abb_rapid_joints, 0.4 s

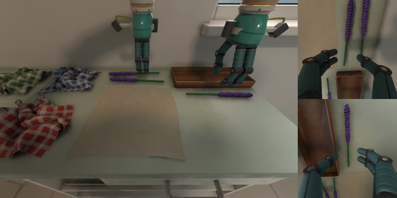R joints 78 58 -75 94 86 -80 -126, 483 -217 881, 0 0 -100, -100 1 0, 47, tips 0 -31 145, 12 33 147, -12 33 147. L joints 92 22 -85 57 -90 75 52, 567 17 878, 8 1 -100, 100 -3 8, 47, tips 0 32 146, 12 -32 146, -12 -32 146. Torso joints 486. Base. Head 0 42. Camera 192 0 1049, 74 0 -67, 0 -100 0
T_ROB_R: MoveAbsJ [77.9,57.8,-75.0,94.3,85.9,-79.6,-126.4], vmax, fine, tool0;
T_ROB_R: g_MoveTo 47.2;
T_ROB_R: Set_thumb [0.0,-31.1,145.4];
T_ROB_R: Set_index [11.5,33.2,146.6];
T_ROB_R: Set_middle [-11.5,33.2,146.6];
T_ROB_L: MoveAbsJ [92.4,22.2,-84.9,57.0,-90.3,75.2,52.2], vmax, fine, tool0;
T_ROB_L: g_MoveTo 47.3;
T_ROB_L: Set_thumb [0.0,32.1,145.6];
T_ROB_L: Set_index [11.5,-32.3,146.5];
T_ROB_L: Set_middle [-11.5,-32.3,146.5];
Set_torso [485.7];
Set_base [0.0,0.0,0.0];
Set_head [-0.1,42.0];

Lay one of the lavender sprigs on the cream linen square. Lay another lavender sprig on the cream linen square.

T_ROB_R: MoveAbsJ [77.8,57.8,-75.1,94.3,85.8,-79.5,-126.4], vmax, fine, tool0;
T_ROB_R: g_MoveTo 29.9;
T_ROB_R: Set_thumb [0.0,-23.2,144.4];
T_ROB_R: Set_index [11.5,26.8,146.1];
T_ROB_R: Set_middle [-11.5,26.8,146.1];
T_ROB_L: MoveAbsJ [92.1,21.7,-84.9,55.9,-90.3,75.0,52.2], vmax, fine, tool0;
T_ROB_L: g_MoveTo 22.9;
T_ROB_L: Set_thumb [0.0,23.0,143.5];
T_ROB_L: Set_index [11.5,-23.0,145.0];
T_ROB_L: Set_middle [-11.5,-23.0,145.0];
Set_base [0.0,0.1,0.0];
